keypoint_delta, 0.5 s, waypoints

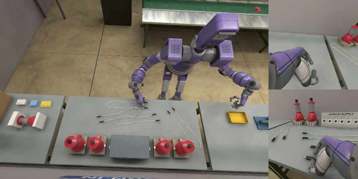R 143 1243 530, 57 82 -1, -2 0 -100, 11, tips 17 28 106, 17 65 108, 6 43 74, -10 40 66. L 865 1081 461, -60 79 10, -18 -25 95, 11, tips 17 -28 106, 17 -65 108, 6 -43 75, -10 -40 66. Base. Camera 1254, 3 88 48, 100 -3 0

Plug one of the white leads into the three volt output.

R508513500500499494501499503t500500500i500499500m500500500r500500501 L500500500499499504501501495t500500500i500500499m500500500r500500500 B500500500
